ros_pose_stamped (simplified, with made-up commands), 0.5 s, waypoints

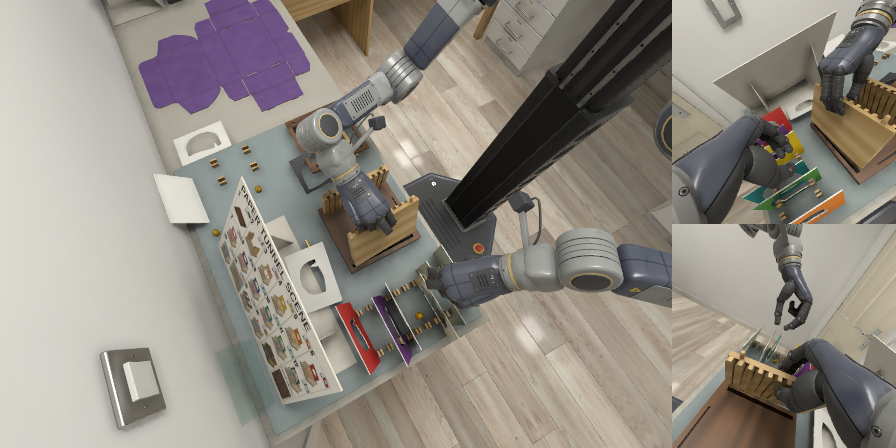R 451 51 174, -24 29 -93, 1 96 30, 10, tips 14 35 124, 23 59 125, 8 60 126, -10 43 56, -22 42 51. L 409 202 203, -3 -26 -97, -99 12 0, 12, tips 15 -33 124, 23 -60 125, 6 -60 126, -10 -40 66, -21 -39 60. Base. Camera 640 211 813, -14 -30 -94, -89 46 -1
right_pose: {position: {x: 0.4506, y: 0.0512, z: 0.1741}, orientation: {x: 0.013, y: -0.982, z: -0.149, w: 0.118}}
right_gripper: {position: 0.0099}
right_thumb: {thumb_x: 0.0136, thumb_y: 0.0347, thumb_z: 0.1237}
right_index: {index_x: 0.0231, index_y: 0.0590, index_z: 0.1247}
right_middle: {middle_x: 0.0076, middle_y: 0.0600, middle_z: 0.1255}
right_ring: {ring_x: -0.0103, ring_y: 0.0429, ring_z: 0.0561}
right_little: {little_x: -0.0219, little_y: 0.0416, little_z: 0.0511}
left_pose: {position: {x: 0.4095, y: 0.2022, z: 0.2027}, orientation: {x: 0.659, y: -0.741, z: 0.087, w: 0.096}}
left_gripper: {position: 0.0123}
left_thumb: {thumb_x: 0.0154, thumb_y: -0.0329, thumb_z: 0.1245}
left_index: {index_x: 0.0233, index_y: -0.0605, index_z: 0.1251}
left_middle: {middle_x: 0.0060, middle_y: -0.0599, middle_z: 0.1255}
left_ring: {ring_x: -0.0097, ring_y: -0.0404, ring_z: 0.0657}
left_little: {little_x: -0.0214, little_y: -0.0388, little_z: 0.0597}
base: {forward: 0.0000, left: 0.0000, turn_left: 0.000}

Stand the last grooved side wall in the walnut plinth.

right_pose: {position: {x: 0.4487, y: 0.0535, z: 0.1542}, orientation: {x: 0.029, y: -0.981, z: -0.156, w: 0.112}}
right_gripper: {position: 0.0000}
right_thumb: {thumb_x: 0.0177, thumb_y: 0.0626, thumb_z: 0.1112}
right_index: {index_x: 0.0209, index_y: 0.0453, index_z: 0.1192}
right_middle: {middle_x: 0.0052, middle_y: 0.0450, middle_z: 0.1175}
right_ring: {ring_x: -0.0104, ring_y: 0.0432, ring_z: 0.0560}
right_little: {little_x: -0.0214, little_y: 0.0415, little_z: 0.0514}
left_pose: {position: {x: 0.4093, y: 0.2023, z: 0.2027}, orientation: {x: 0.659, y: -0.741, z: 0.087, w: 0.096}}
left_thumb: {thumb_x: 0.0153, thumb_y: -0.0329, thumb_z: 0.1243}
left_index: {index_x: 0.0232, index_y: -0.0609, index_z: 0.1257}
left_middle: {middle_x: 0.0059, middle_y: -0.0598, middle_z: 0.1256}
left_ring: {ring_x: -0.0098, ring_y: -0.0404, ring_z: 0.0656}
left_little: {little_x: -0.0208, little_y: -0.0389, little_z: 0.0591}
base: {forward: 0.0001, left: -0.0001, turn_left: 0.000}
